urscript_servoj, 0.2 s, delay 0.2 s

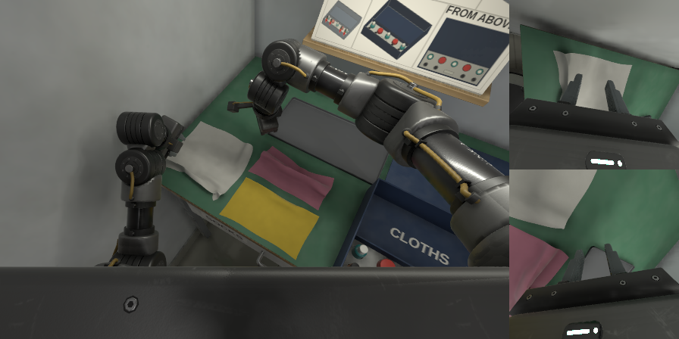R joints 68 3 -72 70 -84 -44 42, 612 -25 73, 36 3 -93, 90 25 35, 39. L joints 12 -1 -3 115 0 -101 64, 535 232 67, 44 -3 -90, 78 -48 40, 43. Torso joints 768. Base. Head 0 60. Camera 117 -1 647, 50 0 -87, 0 -100 0
servoj([1.1875, 0.0567, -1.2590, 1.2208, -1.4595, -0.7652, 0.7383]) # right
rq_move(166) # right
servoj([0.2095, -0.0154, -0.0532, 2.0137, -0.0020, -1.7632, 1.1166]) # left
rq_move(154) # left
set_torso([0.768])
set_base([0.000, 0.000, 0.0000])
set_head([0.0008, 1.0457])

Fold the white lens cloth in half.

servoj([1.2474, 0.0239, -1.3904, 1.2819, -1.4664, -0.6012, 1.1608]) # right
rq_move(159) # right
servoj([0.2534, 0.0030, -0.0956, 1.9548, -0.0070, -1.7718, 1.1712]) # left
set_head([0.0032, 1.0463])
